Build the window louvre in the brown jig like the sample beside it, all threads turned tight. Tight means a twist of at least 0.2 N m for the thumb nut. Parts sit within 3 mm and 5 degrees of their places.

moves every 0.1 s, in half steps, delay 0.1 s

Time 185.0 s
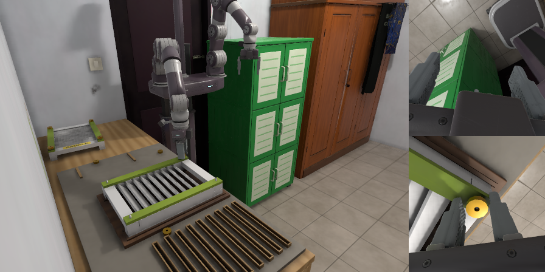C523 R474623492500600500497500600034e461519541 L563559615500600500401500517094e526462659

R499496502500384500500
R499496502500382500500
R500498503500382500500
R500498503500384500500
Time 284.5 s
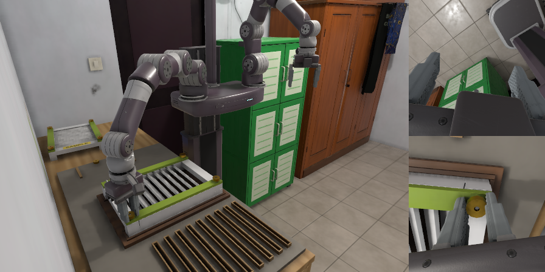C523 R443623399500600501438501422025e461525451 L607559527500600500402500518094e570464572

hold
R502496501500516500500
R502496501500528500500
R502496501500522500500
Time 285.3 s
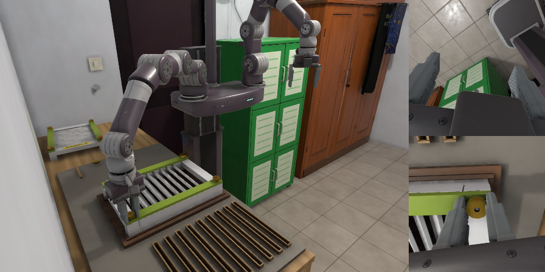C523 R443623399501600501426501432026e461525451 L607559527500600500402500518094e570464572

R500496503500524500500
hold
hold
R500498503500502500511
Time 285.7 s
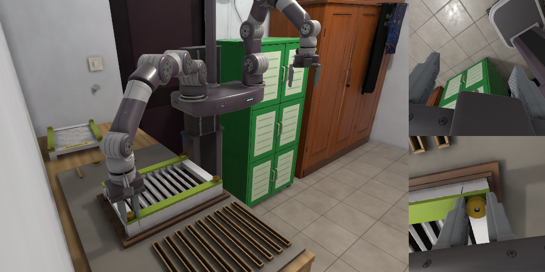C523 R443623399501600501418501443026e461525451 L607559527500600500402500518094e570464572

hold
hold
hold
R500492503
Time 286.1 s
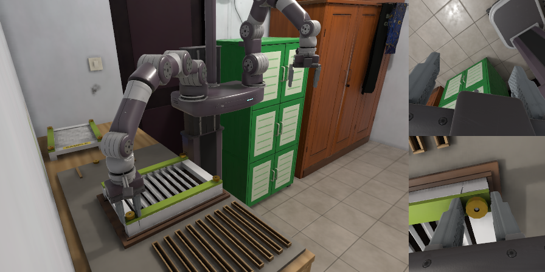C523 R443623399501600501417501444037e461525451 L607559527500600500402500518094e570464572

R500470503
R496452510
R479462540
R458484572
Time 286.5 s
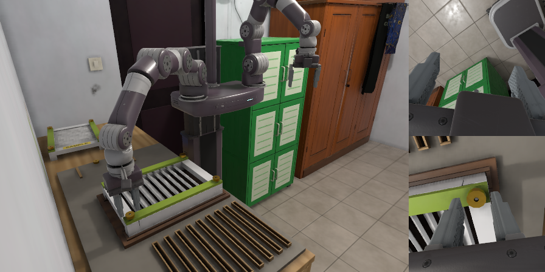C523 R441616402501600501417501444037e460518454 L608559527500600500402500518094e570464572

R445496590
R441496595500500500510
R443496593
R444498595
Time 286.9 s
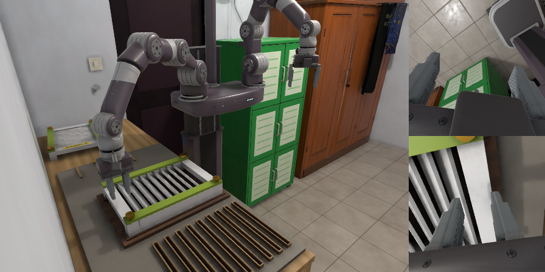C523 R429616421501600500417501444037e452508463 L607559527500600500402500518094e570464572

R443500596
R443500596502498501500
R441500595
R443502593
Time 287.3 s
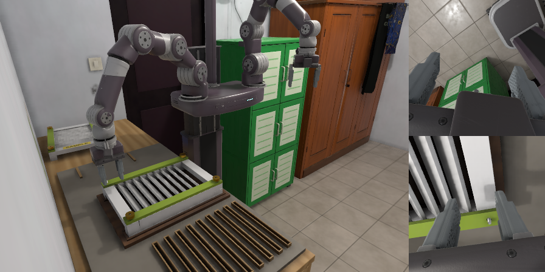C523 R416616442501600500418501443047e443503473 L607559527500600500402500518094e570464572

R441504595
R443506596
R444508595
R443508593
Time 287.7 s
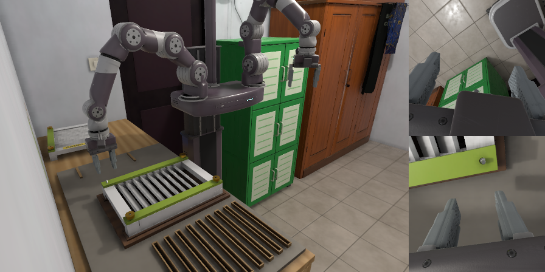C523 R405617460501600500418501443047e436502482 L607559527500600500402500518094e570464572

R443508593
R443510593
R441512595502498501500
R443512593
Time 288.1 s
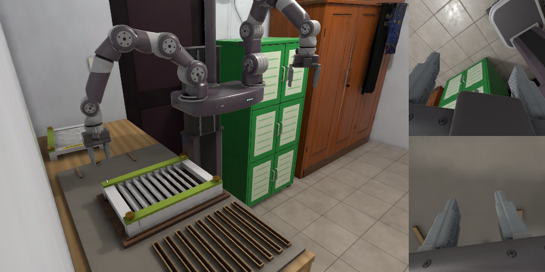C523 R391620482501600500418501443047e425505498 L607559527500600500402500518094e570464572

R446514593
R443516593
R443514593
R445514590
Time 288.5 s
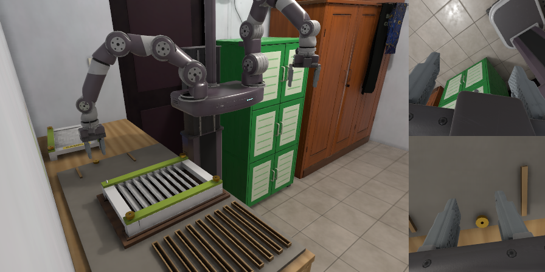C523 R380623500501600499418501442047e419509507 L607559527500600500402500518094e570464572

R454512574
R467508553
R484504528
hold
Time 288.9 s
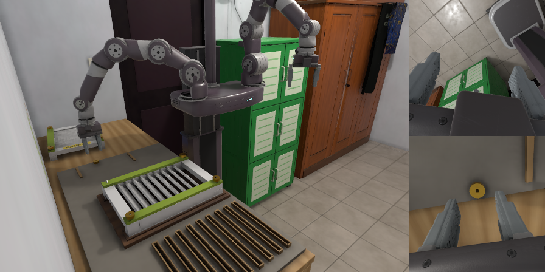C523 R370626514501600499418501442047e414515518 L607559528500600500402500518094e570464572

R502498501
hold
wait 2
R503498497
hold
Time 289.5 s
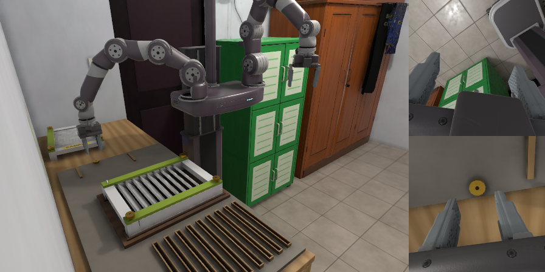C523 R370626514501600500418501442047e414515518 L607559527500600500402500518094e570464572

hold
R503498500
hold
hold
R503520500
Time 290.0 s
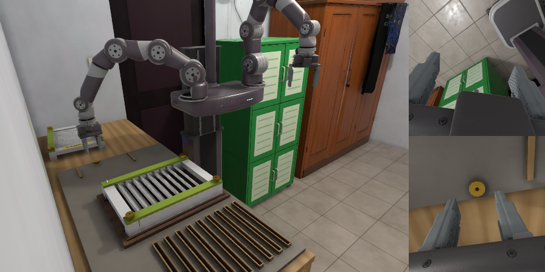C523 R371626514501600500418501442047e414515518 L607559527500600500402500518094e570464572

R503542500
R503552500
R501554498
R503542500
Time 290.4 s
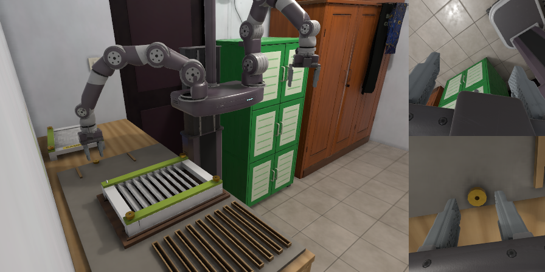C523 R370637514501600500418501442047e412524518 L607559527500600500402500518094e570464572

R504524501
R504510501
R503502500
hold
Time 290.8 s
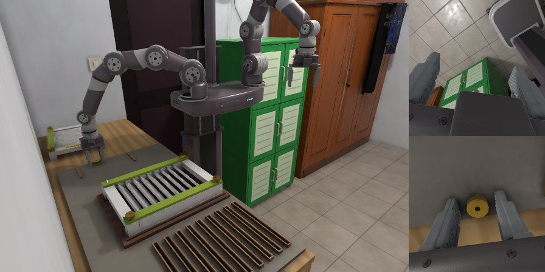C523 R371641514501600500418501442047e411527518 L607559527500600500402500518094e570464572

hold
R503498500500498500460
R503498500500498500460
R503496500500500500465
hold
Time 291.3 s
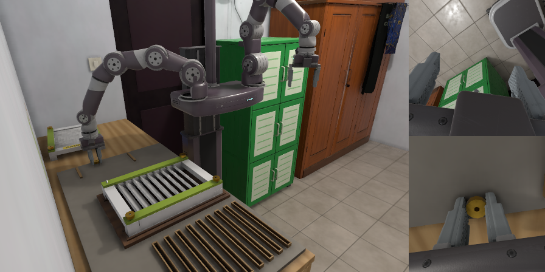C523 R371641514501600500419501442024e411528518 L607559527500600500402500518094e570464572

R502492501
R502470501
R503450497500494500500
R513456479500462500500
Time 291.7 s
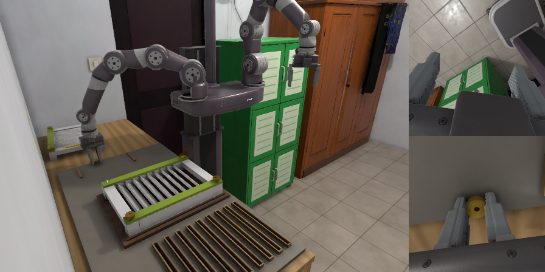C523 R370638514501600500419501442024e412525518 L607559527500600500402500518094e570464572

R526474461500428500500
R529482451500412500500
R530484450500406500500
R530484450498404499500
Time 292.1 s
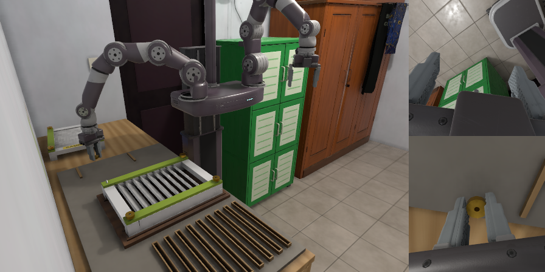C523 R374631507500600500454500411024e414518513 L607559527500600500402500518094e570464572

R530482450498402499500
R530482450500404500500
R530482450500404500500
R530482450500404500500
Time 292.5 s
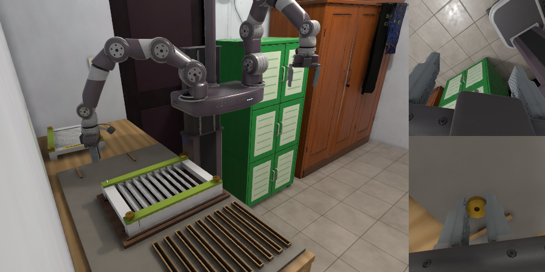C523 R382628495501600500535500406024e419512504 L607559527500600500402500518094e570464572

R530482450500404500500
R530484450500402500500
R531484452501402498500
R531482452501404498500
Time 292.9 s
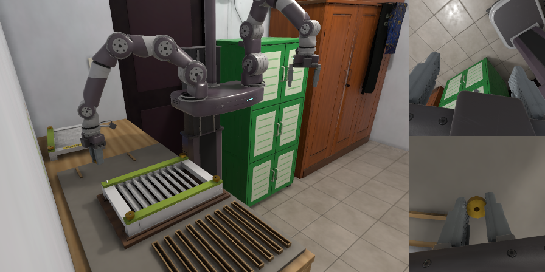C523 R388624483501600500589500455024e423509497 L607559527500600500402500518094e570464572

R530482450498404499500
R530482450498404499500
R529484451500404500500
R529482451499404502500
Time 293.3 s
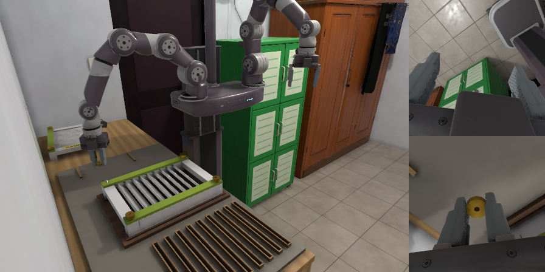C523 R394621474501600501598499518024e427506492 L607559527500600500402500518094e570464572

R530482450498402499500
R530482450498404499500
R529482451500404500500
R529484451500404500500
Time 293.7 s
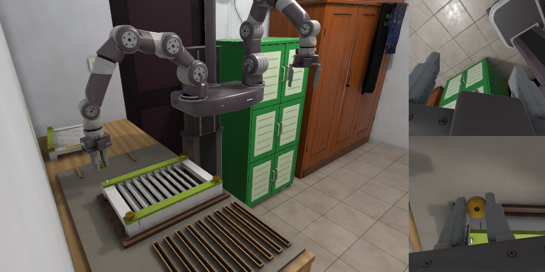C523 R400618462501600501560499580024e432504485 L607559527500600500402500518094e570464572

R529484451498404499500
R531482452498404499500
R529482454497408500500
R524486463498426499500
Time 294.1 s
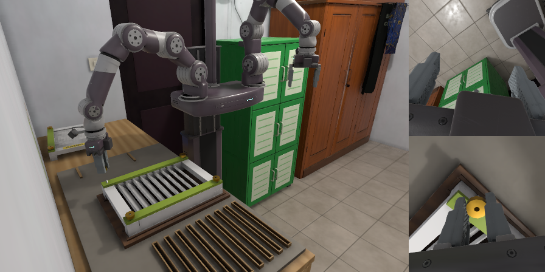C523 R407614450501600501481499598024e439502479 L607559527500600500402500518094e570464572

R517490475500446500500
R509494487500470500500
hold
hold
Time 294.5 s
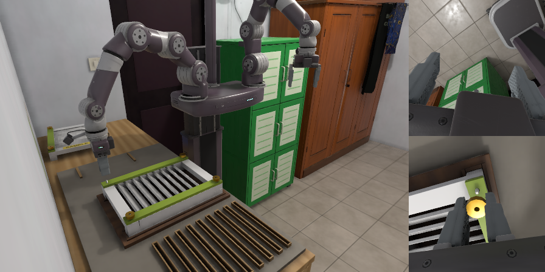C523 R410613445501600501449500586024e441502477 L607559527500600500402500518094e570464572

hold
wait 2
R500498503
hold
hold
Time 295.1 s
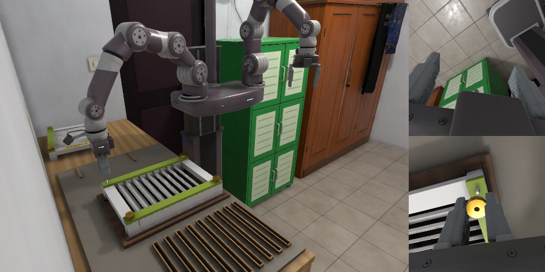C523 R410613445501600501449500586024e441502477 L607559527500600500402500518094e570464572

hold
R503516503
R502534504
R500536503
R500530500499500502500
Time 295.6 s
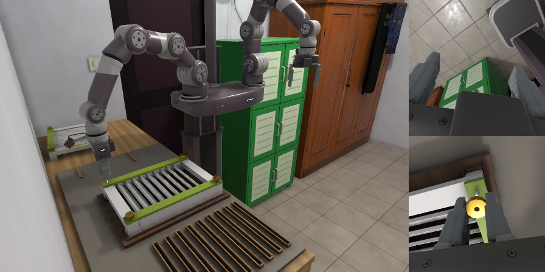C523 R410618446501600501449500586024e439506475 L607559527500600500402500518094e570464572

R502522501
R503514503
hold
R503500503
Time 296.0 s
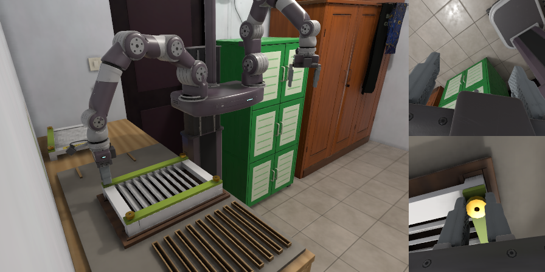C523 R410622445500600500449500586024e438509475 L607559527500600500402500518094e570464572

hold
hold
R503500503500550500500
R503500503500600500500
R503500503500616500500
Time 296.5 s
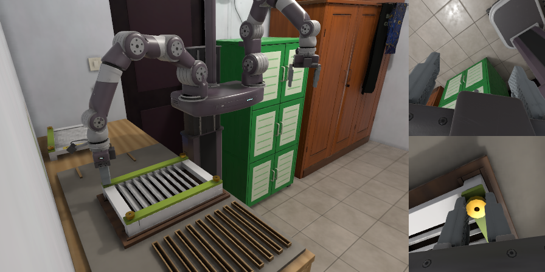C523 R410622445500600500484500599024e438509475 L607559527500600500402500518094e570464572

R503500503500618500500
R503500503500618500500
R503500503500618500500
R503500503500618500500
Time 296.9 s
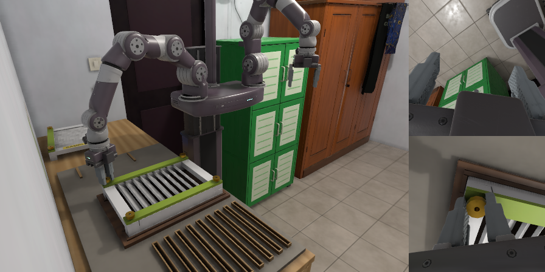C523 R410622446500600501558499581024e438509475 L607559527500600500402500518094e570464572

R503500503500620500500e494498495 Le500502500
R503500503500618500500
R502500501498616499500
R502502501498618499500
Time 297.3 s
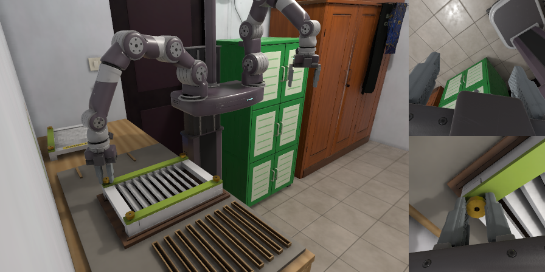C523 R410622446501600501600499505024e438508474 L607559527500600500402500518094e570465572

R502502501500618500500
R502502501500618500500
R502502501498616499500
R502502501498616499500
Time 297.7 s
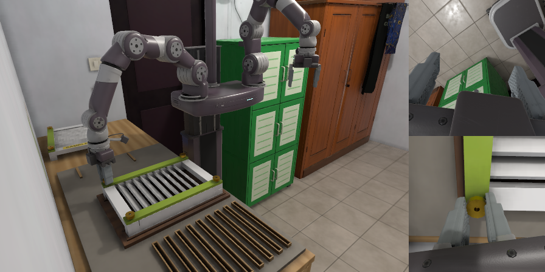C523 R410622446501600500557500418024e438509474 L607559527500600500402500518094e570465572

R502502501500618500500
R502502501500618500500
R502502501498618499500
R502502501500618500500
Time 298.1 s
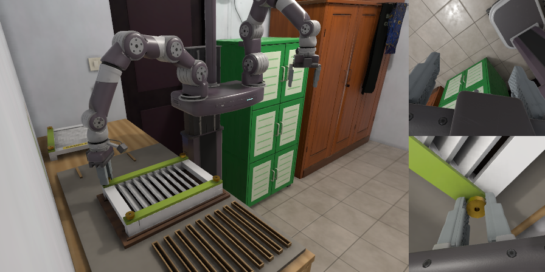C523 R410622445501600500482500402024e438509474 L607559527500600500402500518094e570465572

R502502501500616500500
R502502501500616500500
R502502501500618500500
R502502501500618500500
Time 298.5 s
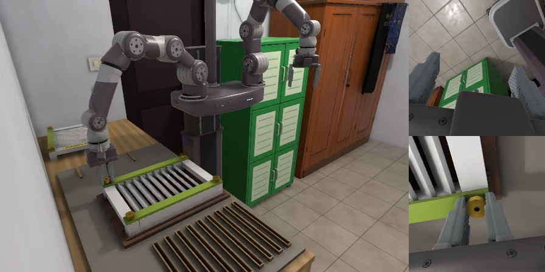C523 R410622445501600500412501453024e438509474 L607559527500600500402500518094e570465572

R503502503500618500500
R503502503500618500500
R503502503500610500500
R503502503500568500500
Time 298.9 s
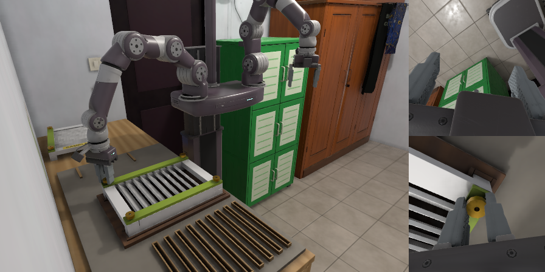C523 R410622445500600500412500548024e438509474 L607559527500600500402500518094e570465572

R503502503500522500500
hold
hold
R503502503500500500510
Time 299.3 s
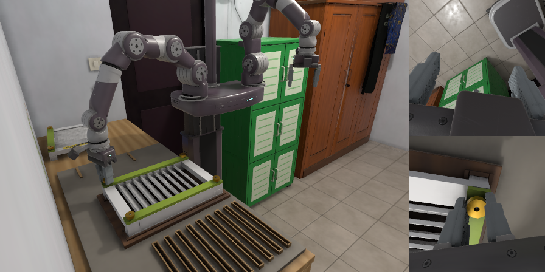C523 R410622445500600500418500557024e438509474 L607559527500600500402500518094e570465572

hold
R500498500
hold
R502496501500472500500
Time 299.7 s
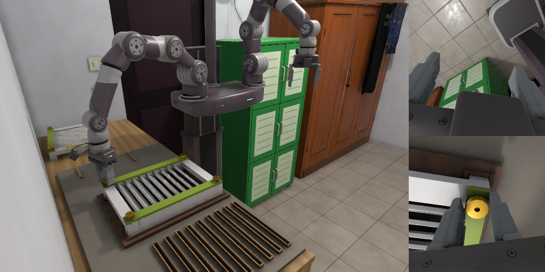C523 R410623445501600500418500557034e438509474 L607559527500600500402500518094e570465572

R502498501500424500500
R502498501500394500500
R502498501500386500500 L502500501
R502496501498382499500
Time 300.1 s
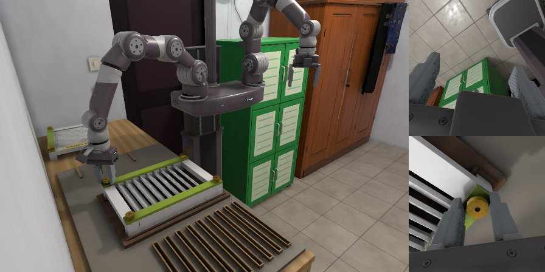C523 R410623445501600501400501501034e438509474 L607559527500600500402500518094e570465572

R500496503498382499500
R500498503499382502500
R502498501499384502500
R502498501500382500500
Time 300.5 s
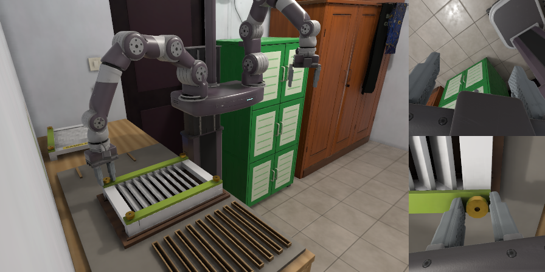C523 R410623446501600500437500422034e438509474 L607559527500600500402500518094e570465572

R502498501500382500500
R502498501500382500500
R502496501500382500500
R502498501500382500500
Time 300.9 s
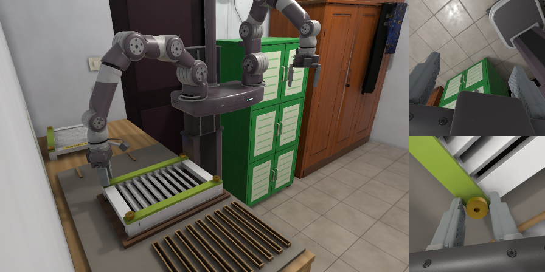C523 R410623445501600500533500406034e438509474 L607559527500600500402500518094e570465572

R500498503500384500500
R500498503500384500500
R502496501499384502500
R502496501499382502500
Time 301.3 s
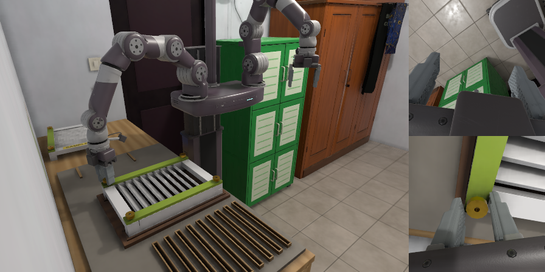C523 R410622446501600500594499467034e438509475 L607559527500600500402500518094e570465572

R502498501500382500500
R502498501500384500500
R502498501499382502500
R502498501499382502500
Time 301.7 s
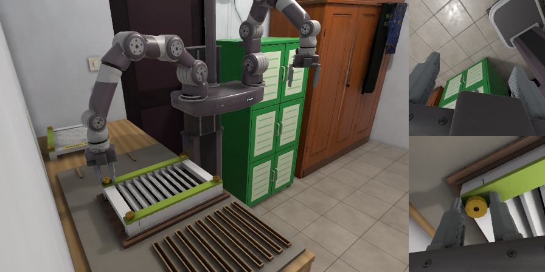C523 R410622445501600500590499544034e438509475 L607559527500600500402500518094e570465572

R502498501502382501500
R502498501502382501500
R502498501500384500500
R502496501498384499500
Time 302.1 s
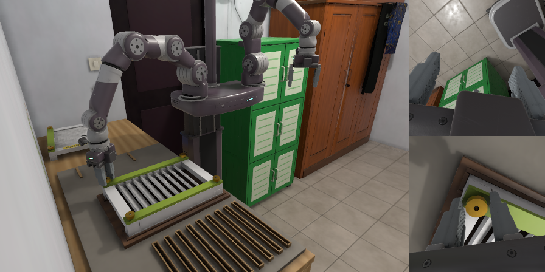C523 R410622445501600501521499598034e438509474 L607559527500600500402500518094e570465572

R500496503498384499500
R500498503499410502466
R502498501499456502500
hold
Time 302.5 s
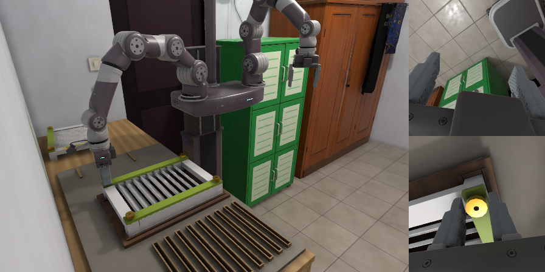C523 R410622446501600500450500587026e438509475 L607559527500600500402500518094e570465572

R502498501
R502498501500528500500
R502498501500576500500
R502498501500608500500
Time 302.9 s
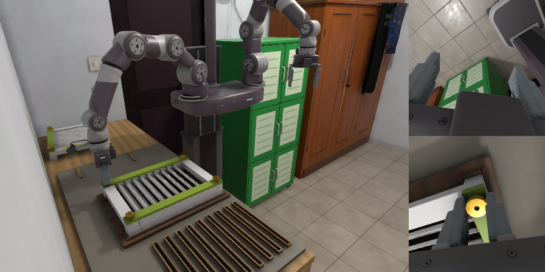C523 R410622446501600500474500596026e438509475 L607559527500600500402500518094e570465572

R502498501500616500500
R502498501500616500500
R502498501500618500500
R502498501500618500500e494496495 Le500502500
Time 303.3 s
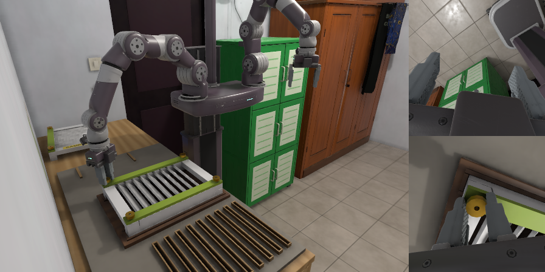C523 R410622445501600501559499581026e438509475 L607559527500600500402500518094e570465572

R502498501500616500500
R502498501500618500500
R502498501500618500500
R503498503500618500500
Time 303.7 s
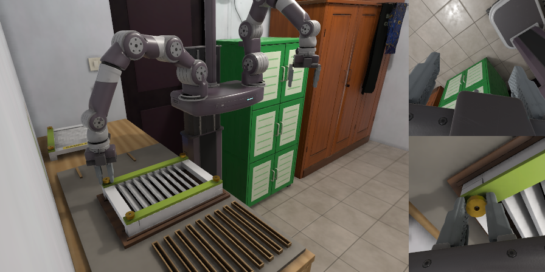C523 R410622445501600501599499516026e438508474 L607559527500600500402500518094e570465572

R503498503500618500500
R503498503498618499500
R503498503498616499500
R503498503500616500500
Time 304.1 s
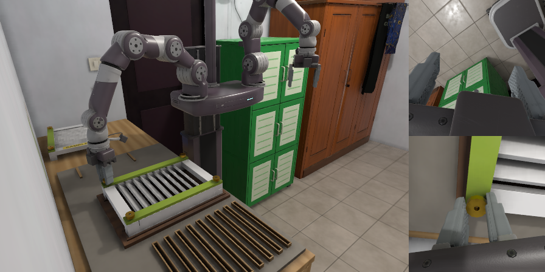C523 R410622445501600500566500425026e438508474 L607559527500600500402500518094e570465572

R503498503500618500500
R503498503498618499500
R503498503498618499500
R503498503498618499500
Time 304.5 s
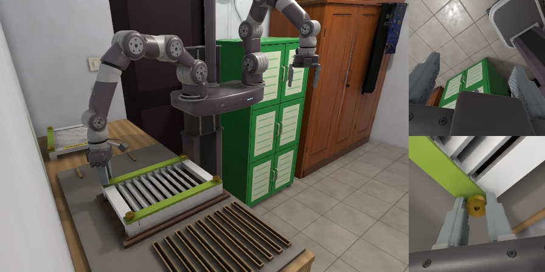C523 R410622446501600500493500400026e438508474 L607559527500600500402500518094e570465572

R502498501498618499500
R502498501498618499500
R502498501500618500500
R502498501500618500500
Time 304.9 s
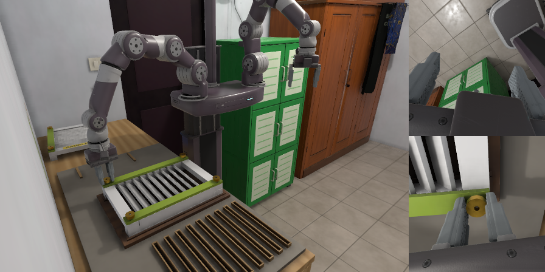C523 R410622446501600500411501454026e438509474 L607559527500600500402500518094e570465572

R502498501500616500500
R502498501500616500500
R502498501500618500500
R502498501500592500500
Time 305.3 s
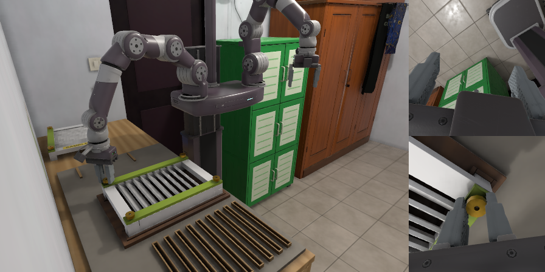C523 R410622446501600500408500540026e438509474 L607559527500600500402500518094e570465572

R502498501500542500500
R502498501500510500500
hold
hold
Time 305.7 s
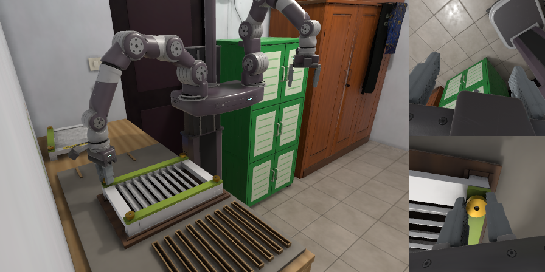C523 R410622446501600500418500557026e438509474 L607559527500600500402500518094e570465572

R502498501500500500510
R502498501500500500508
hold
hold
R502498501500472500500
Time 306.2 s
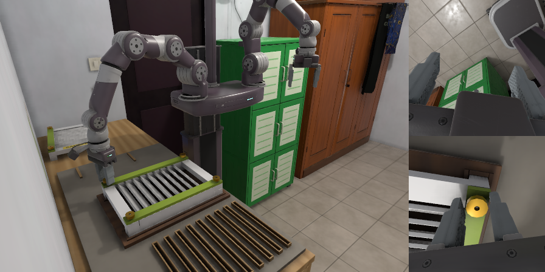C523 R410622446501600500418500557034e438509474 L607559527500600500402500518094e570465572

R502498501500424500500
R502498501500394500500
R502498501500384500500
R502498501498382499500
